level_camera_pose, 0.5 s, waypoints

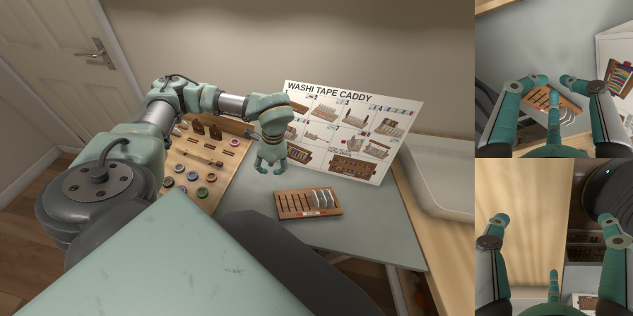R 535 443 -178, 0 100 0, -75 0 66, 142, tips 0 -82 147, 71 41 147, -71 41 147. L 111 504 354, 10 99 1, 16 -3 99, 23, tips 0 20 147, 17 -10 146, -16 -9 147. Base. Head 42 52. Camera 594, 0 78 62, 100 0 0
R634611205500600500425500566142t500500500i500500500m500500500 L528626338510599501516497599023t500500500i500500500m500500500 B500500500 E500500

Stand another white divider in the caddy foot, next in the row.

L480626368507600504479497598022i501500500 E499500
